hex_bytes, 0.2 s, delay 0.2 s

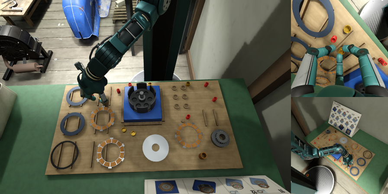R -203 590 310, -8 100 -2, 97 9 24, 21, tips 0 -21 152, 15 9 153, -15 9 153. Base. Camera 1450, -1 89 46, 100 1 0

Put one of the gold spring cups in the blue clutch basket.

7658A66978057DA689F4A800800800800800800800800800800800800
